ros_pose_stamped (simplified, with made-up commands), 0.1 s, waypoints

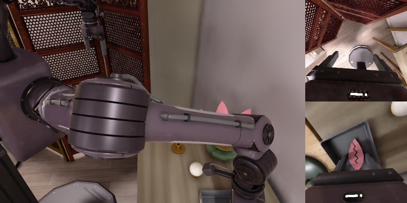R 230 -656 20, 0 0 -100, 95 31 0, 57. L 479 146 236, 0 0 -100, 0 -100 0, 110. Base. Camera -110 -655 577, 65 51 -57, 60 -80 -3
right_pose: {position: {x: 0.2298, y: -0.6558, z: 0.0199}, orientation: {x: 0.587, y: 0.810, z: 0.001, w: 0.001}}
right_gripper: {position: 0.0572}
left_pose: {position: {x: 0.4794, y: 0.1463, z: 0.2365}, orientation: {x: -1.000, y: 0.000, z: 0.001, w: 0.001}}
left_gripper: {position: 0.1100}
base: {forward: 0.0000, left: 0.0000, turn_left: 0.000}

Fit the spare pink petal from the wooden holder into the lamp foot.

right_pose: {position: {x: 0.2298, y: -0.6558, z: 0.0206}, orientation: {x: 0.587, y: 0.810, z: 0.001, w: 0.002}}
left_pose: {position: {x: 0.4793, y: 0.1464, z: 0.2367}, orientation: {x: -1.000, y: 0.000, z: 0.001, w: 0.000}}
base: {forward: -0.0002, left: 0.0000, turn_left: 0.000}
